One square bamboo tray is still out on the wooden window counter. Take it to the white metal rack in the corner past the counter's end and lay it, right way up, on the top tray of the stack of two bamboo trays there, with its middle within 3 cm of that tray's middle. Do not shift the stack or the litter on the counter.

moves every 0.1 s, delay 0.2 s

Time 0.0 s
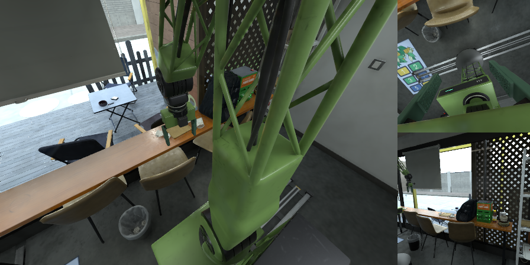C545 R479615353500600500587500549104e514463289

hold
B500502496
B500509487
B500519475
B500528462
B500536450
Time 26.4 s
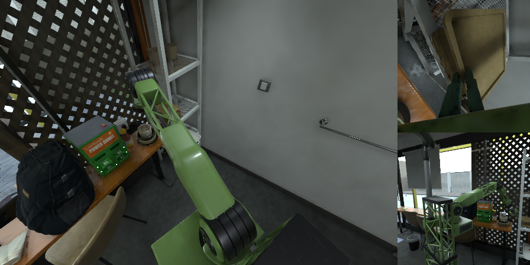C545 R407717522538576553544435561011e428588419

R501513495
R501515495
R501514497500500499500
R500512498
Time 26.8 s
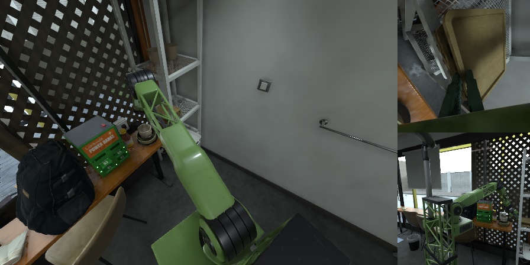C545 R407722520538575554543434561011e427590419

R500508500
R500506500
R500506500
R500504500
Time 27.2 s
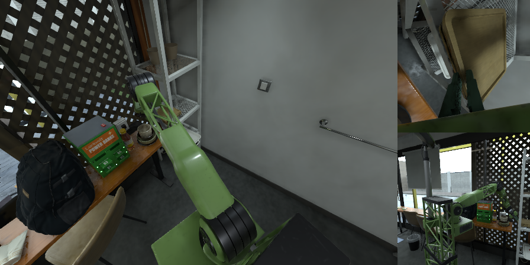C545 R407727519538575554543434562011e426594420

hold
hold
R500500500
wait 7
R500500500500500500512
hold
hold
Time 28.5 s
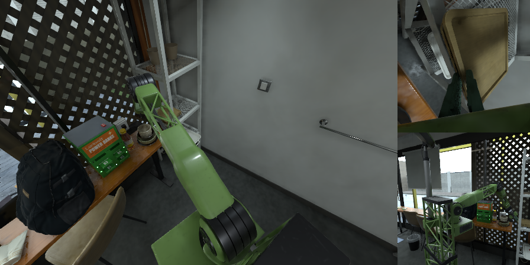C545 R407728519538575554543434562011e426596420

hold
R499499499
R497495495
R495489492
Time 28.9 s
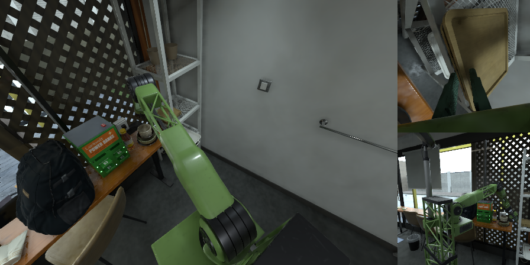C545 R407728519538575554543434562023e426596420

R495480493
R495472494500500501511
R494462492
R491456488500500500525
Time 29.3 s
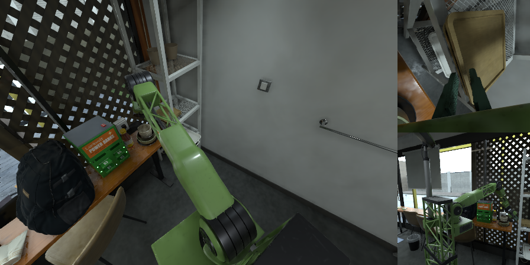C545 R406724517538575554543434562023e425591418

R486455481
R483460476499500500514
R482468475
R484478478500501500504
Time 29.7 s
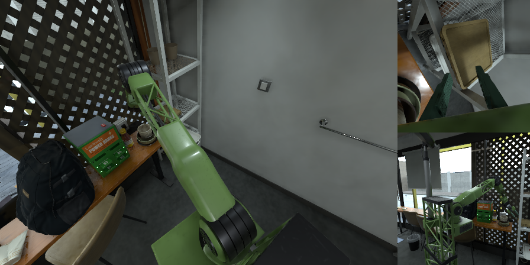C545 R402706511538575554543434562048e425576412

R489488485500501499500
R494493492
hold
hold
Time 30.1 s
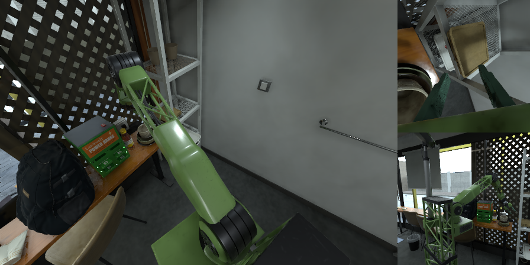C545 R396696502538575554543434562060e421566404

hold
hold
hold
hold
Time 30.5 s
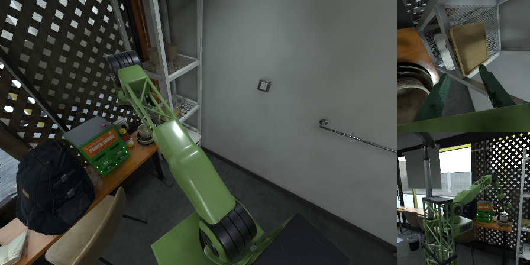C545 R395695502538575554543434562060e421566404

hold
hold
hold
hold
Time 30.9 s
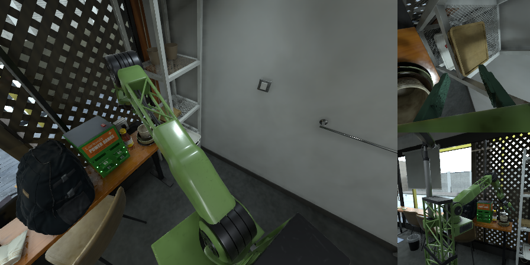C545 R395695502538575554543434562060e421566404

hold
hold
hold
hold
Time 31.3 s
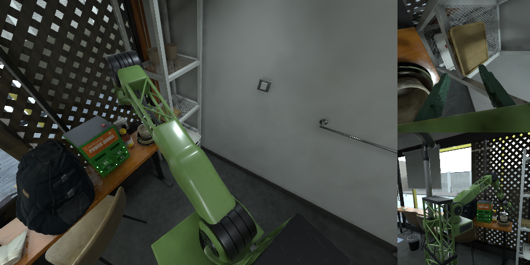C545 R395695502538575554543434562060e421566404

done
